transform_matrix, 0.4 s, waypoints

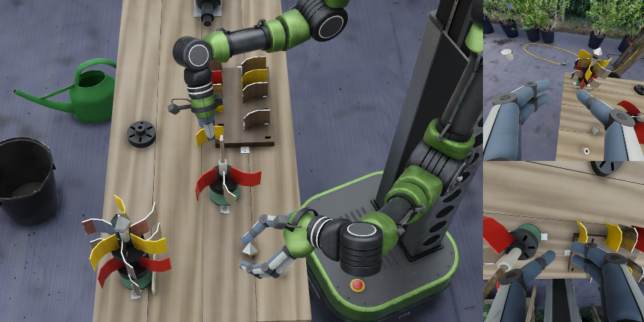R 530 -156 167, -9 -9 -99, -17 -98 11, 23, tips 0 -21 145, 12 20 146, -12 20 147. L 622 302 373, 78 -28 -56, -34 -94 0, 40, tips 0 29 145, 12 -28 147, -12 -28 147. Base. Camera 873 844 1543, -23 -52 -82, -91 41 -1
right matrix: 0.981 -0.172 -0.087 0.530 -0.180 -0.979 -0.094 -0.156 -0.069 0.108 -0.992 0.167; gripper: 0.023; thumb: 0.000 -0.021 0.145; index: 0.012 0.020 0.146; middle: -0.012 0.020 0.147
left matrix: 0.529 -0.340 0.778 0.622 -0.189 -0.940 -0.283 0.302 0.827 0.002 -0.561 0.373; gripper: 0.040; thumb: 0.000 0.029 0.145; index: 0.012 -0.028 0.147; middle: -0.012 -0.028 0.147
base: 0.000 0.000 0.000

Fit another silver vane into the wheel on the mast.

right matrix: 0.934 -0.341 -0.104 0.380 -0.349 -0.933 -0.081 -0.209 -0.069 0.112 -0.991 0.115; gripper: 0.024; middle: -0.012 0.019 0.147
left matrix: 0.529 -0.340 0.778 0.622 -0.189 -0.941 -0.282 0.303 0.827 0.002 -0.562 0.373; thumb: 0.000 0.028 0.145
